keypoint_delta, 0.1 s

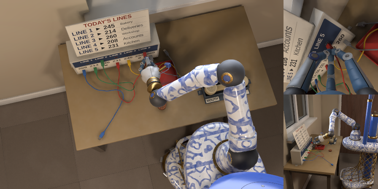R 13 1382 516, -19 49 85, 11 87 -48, 0, tips 0 -4 147, 5 5 148, -7 5 147. Base. Camera 1510, -1 97 25, 100 1 0

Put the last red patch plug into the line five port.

R499501509496463520504534482t500526480i466478468m532481471 B500500500
